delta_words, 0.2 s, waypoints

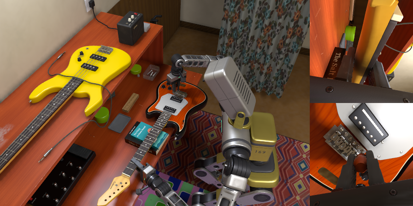R 90 1265 1296, -3 100 -5, -82 -5 -58, 17. L -140 1283 800, -68 2 73, 3 -100 5, 22. Base. Camera 1368, -2 73 68, 100 3 0

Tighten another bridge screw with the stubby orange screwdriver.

R left 5 down 3 near 1 tipnear 1 cw 57 tipright 3 close 8 L down 4 tipaway 0 close 22 B500500500
